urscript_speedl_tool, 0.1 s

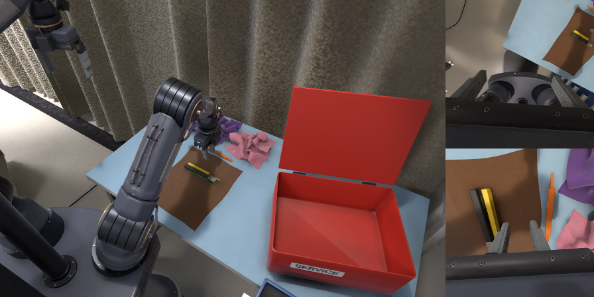R -54 807 759, 0 100 0, 56 0 83, 33. L -433 418 713, 0 100 0, 98 0 -18, 110. Base. Camera 868, 0 72 70, 100 0 0

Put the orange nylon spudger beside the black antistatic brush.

speedl(in_tool([0.007, 0.130, 0.018, 0.01, 0.00, 0.04]), a=5) # right
rq_move(186) # right
speedl(in_tool([0.000, 0.000, 0.000, 0.00, 0.00, 0.00]), a=5) # left
rq_move(0) # left
set_base([0.000, 0.000, 0.00])
